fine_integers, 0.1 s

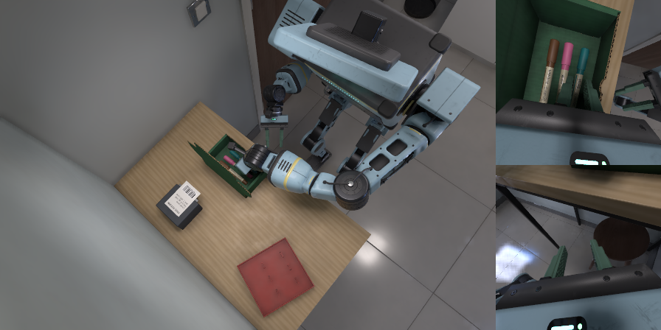R 321 -158 745, 62 54 -57, 65 -76 0, 44. L 478 -176 838, 0 -47 -88, -100 -2 1, 21. Base. Camera 728 247 2040, -19 -31 -93, -68 73 -10
32122,-15804,74534,-23716,-8811,-12443,4436,47810,-17560,83782,19721,-19240,4825,2119,0,0,0

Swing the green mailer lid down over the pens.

32116,-15793,74561,-23717,-8812,-12443,4436,47887,-17336,88077,19650,-19136,4833,2519,-7,-6,0
